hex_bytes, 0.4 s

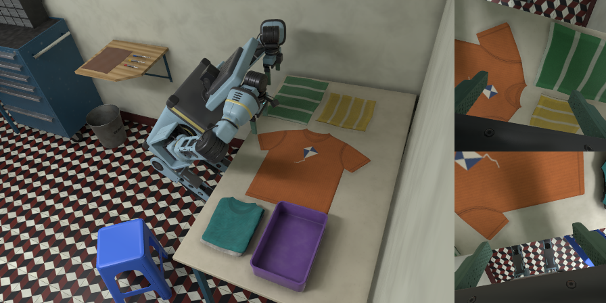R -3 1054 1209, 0 100 0, -43 0 -90, 110. L 79 1023 1494, 0 100 0, 43 0 90, 110. Base. Camera 2118, -10 70 70, 99 13 0

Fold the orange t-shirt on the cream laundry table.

84B8338338008008800007A67F38408008007800008037FC800
